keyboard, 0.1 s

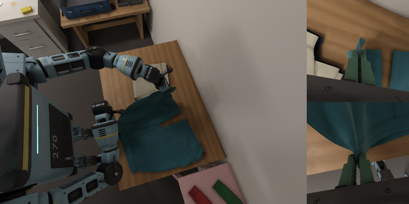R -238 883 193, 10 99 -13, 35 -15 -93, 8. L 108 819 396, 55 84 3, 30 -16 -94, 3. Base. Camera 1763, 0 94 35, 100 0 0

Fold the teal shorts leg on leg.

R> d3 r7 s7 x4 L> d4 r12 s11 l1 x2
